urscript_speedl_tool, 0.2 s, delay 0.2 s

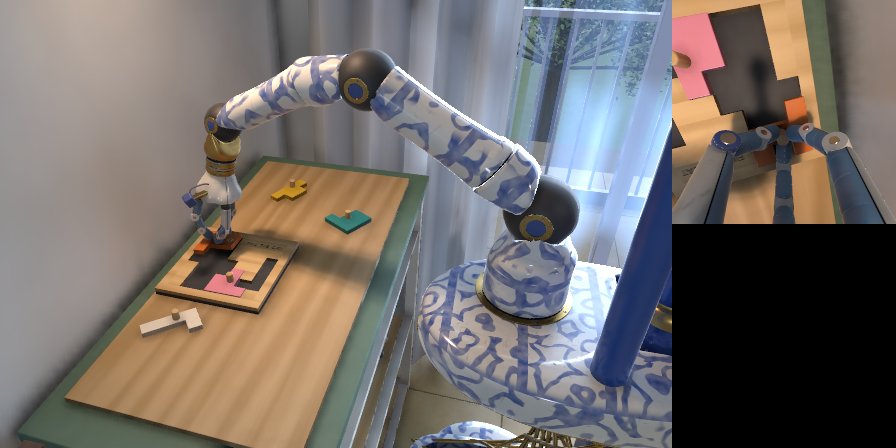R -270 674 971, -19 98 -9, -51 -2 86, 9, tips 0 -14 145, 10 6 145, -11 6 144. Base. Camera 729, -1 56 83, 100 2 0

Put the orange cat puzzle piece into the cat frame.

speedl(in_tool([-0.010, -0.007, 0.012, -0.16, 0.10, -0.03]), a=5)
rq_move(255)
set_thumb([0.000, 0.000, 0.000])
set_index([0.000, 0.000, 0.000])
set_middle([0.000, 0.000, 0.000])
set_base([0.000, 0.000, 0.00])
